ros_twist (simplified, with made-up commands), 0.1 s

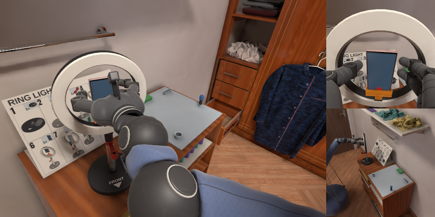R 687 35 363, 97 -17 -18, -17 -99 0, 80, tips 0 -52 176, 15 50 178, -15 50 178. Base. Camera 253 205 617, 62 -55 -56, -63 -77 7

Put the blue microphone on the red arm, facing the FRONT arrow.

twist: {linear: {x: -0.124, y: 0.024, z: 0.025}, angular: {x: 0.00, y: 0.00, z: 0.00}}
gripper: {position: 0.081}
thumb: {thumb_x: 0.000, thumb_y: 0.000, thumb_z: 0.000}
index: {index_x: 0.000, index_y: 0.000, index_z: 0.000}
middle: {middle_x: 0.000, middle_y: 0.000, middle_z: 0.000}
cmd_vel: {linear: {x: 0.000, y: 0.000}, angular: {z: 0.00}}
